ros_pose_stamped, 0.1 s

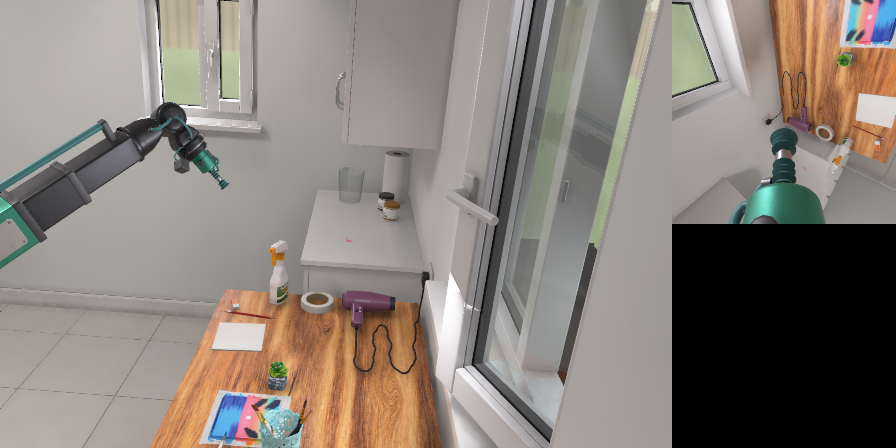R 534 -534 1343, 6 -63 -77, -14 76 -63, 40. Camera -721 -829 1780, 93 3 -38, 5 -100 5
pose: {position: {x: 0.5339, y: -0.5336, z: 1.3428}, orientation: {x: -0.077, y: 0.939, z: -0.336, w: 0.003}}
gripper: {position: 0.0400}

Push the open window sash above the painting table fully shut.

pose: {position: {x: 0.4939, y: -0.5639, z: 1.3638}, orientation: {x: -0.001, y: 0.940, z: -0.338, w: 0.041}}
